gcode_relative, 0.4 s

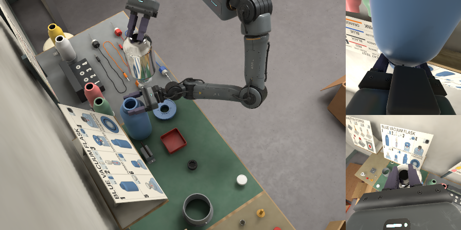R 493 182 697, 68 46 -58, 57 -82 2, 27. L 588 130 251, 97 -24 0, 24 97 0, 68. Camera 747 975 1627, -19 -44 -88, -84 53 -9

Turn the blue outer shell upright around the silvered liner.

T1 G91 G1 X-2.9 Y-8.7 Z-4.1 A-0.6 B1.4 C-0.9 S16.0
T2 G91 G1 X-32.5 Y36.1 Z45.2 A-15.6 B0.8 C-1.1 S59.0
